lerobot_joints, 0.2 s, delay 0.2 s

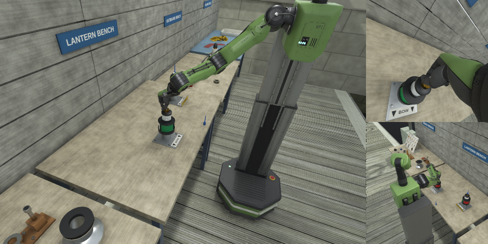R joints 26 42 60 -103 96, 416 -613 204, -6 3 -100, -53 -85 1, 0, tips 27 51 118, 16 60 124, 6 46 59, -10 44 53. Torso joints 933. Base. Camera 1239 -275 778, -77 -22 -59, -31 95 5
{"j1.pos": 26.1, "j2.pos": 42.2, "j3.pos": 60.4, "j4.pos": -103.0, "j5.pos": 96.2, "grip.pos": 0, "thumb_x.pos": 26.9, "thumb_y.pos": 51.0, "thumb_z.pos": 118.2, "index_x.pos": 15.7, "index_y.pos": 59.8, "index_z.pos": 124.3, "middle_x.pos": 6.0, "middle_y.pos": 46.5, "middle_z.pos": 59.0, "ring_x.pos": -9.9, "ring_y.pos": 43.9, "ring_z.pos": 53.3, "t1.pos": 932.8, "forward.pos": 0.0, "left.pos": 0.0, "turn_left.pos": 0.0}

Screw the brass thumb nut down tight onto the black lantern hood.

{"j1.pos": 28.1, "j2.pos": 42.5, "j3.pos": 55.1, "j4.pos": -99.7, "j5.pos": 94.5, "grip.pos": 4, "thumb_x.pos": 17.8, "thumb_y.pos": 29.9, "thumb_z.pos": 124.2, "index_x.pos": 14.5, "index_y.pos": 61.8, "index_z.pos": 123.3, "middle_x.pos": 6.1, "middle_y.pos": 43.9, "middle_z.pos": 68.9, "ring_x.pos": -9.9, "ring_y.pos": 42.1, "ring_z.pos": 61.2, "t1.pos": 932.8, "forward.pos": -0.1, "left.pos": 0.0, "turn_left.pos": 0.0}
